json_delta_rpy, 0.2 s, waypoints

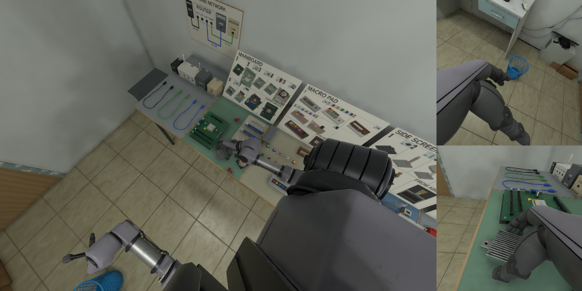R 336 -286 24, 13 45 -88, 96 -28 0, 74, tips 15 2 124, 25 91 126, 5 91 125, -11 40 66, -27 38 60. L 500 404 166, 75 17 -65, 52 -75 41, 96, tips 15 12 123, 26 -105 124, 5 -106 125, -16 -106 122, -40 -102 103. Base. Camera 193 -45 875, 21 -29 -93, -81 -59 0

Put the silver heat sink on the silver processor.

{"right": {"position": {"x": 0.2, "y": 0.1, "z": 0.3}, "grip": 0.70, "thumb": {"thumb_x": 0.0, "thumb_y": 4.5, "thumb_z": 0.0}, "index": {"index_x": 0.0, "index_y": -3.5, "index_z": 0.0}, "middle": {"middle_x": 0.0, "middle_y": -4.0, "middle_z": 0.0}, "ring": {"ring_x": 0.0, "ring_y": 0.0, "ring_z": 0.3}, "little": {"little_x": 0.0, "little_y": 0.0, "little_z": 0.2}}, "left": {"position": {"x": 0.1, "y": 0.1, "z": 0.1}}, "base": {"forward": -0.1, "left": -0.1, "turn_left": 0.0}}
